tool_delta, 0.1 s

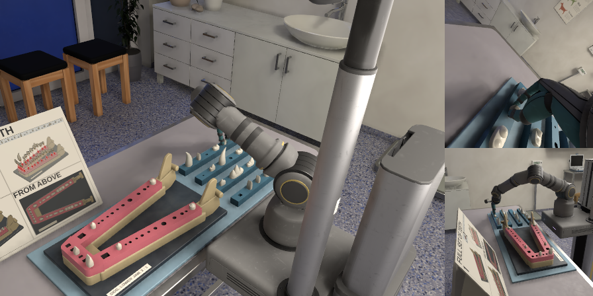R 57 755 1222, 0 100 0, 64 0 77, 2, tips 13 29 105, 13 50 106, 5 37 58. Base. Camera 1608, 4 54 84, 100 -7 0

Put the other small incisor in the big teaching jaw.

R500498479500500499498t501508498i501492498m500500498
